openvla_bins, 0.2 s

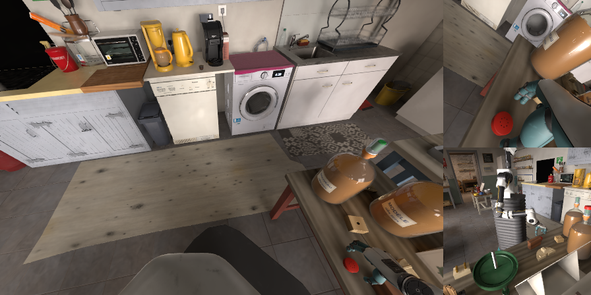R 503 425 541, 3 66 75, -6 -75 66, 72, tips 15 3 124, 24 90 125, 6 90 126, -10 40 66, -22 39 59. Base. Camera 764, -3 -66 -75

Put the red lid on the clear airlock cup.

128 130 128 128 128 128 191 128 128 128 128 128 128 128 128 128 128 128 128 128 128 128 128 128 128
